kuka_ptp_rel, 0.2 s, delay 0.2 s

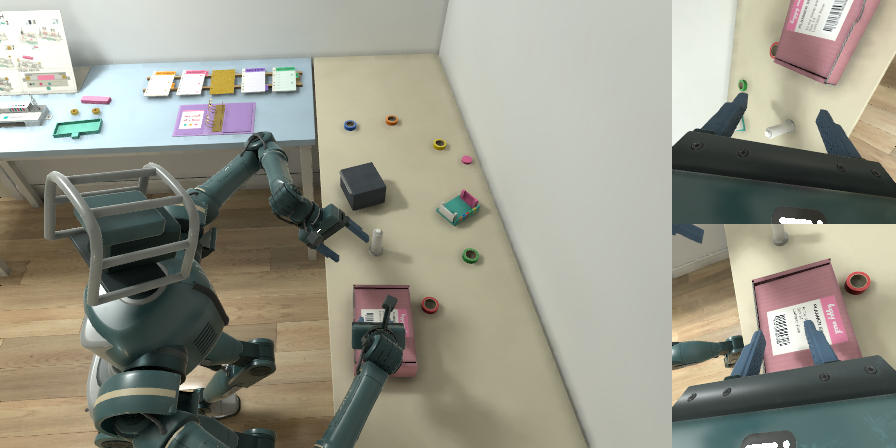R joints 97 37 -92 94 -60 53 -35, 502 -17 112, 7 70 -71, 100 -10 -1, 51. L joints 92 54 -68 131 -114 86 -17, 458 158 177, 69 -16 -71, -72 -3 -69, 90. Torso joints 244. Base. Camera 373 -520 1090, 5 64 -77, 100 -8 0

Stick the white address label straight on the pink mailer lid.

R: PTP_REL {A1 3.44, A2 6.33, A3 -0.05, A4 3.92, A5 3.30, A6 3.00, A7 -1.07}
R: GRIP(84.6)
L: PTP_REL {A1 0.15, A2 0.73, A3 0.84, A4 -1.27, A5 2.14, A6 -0.25, A7 -1.26}
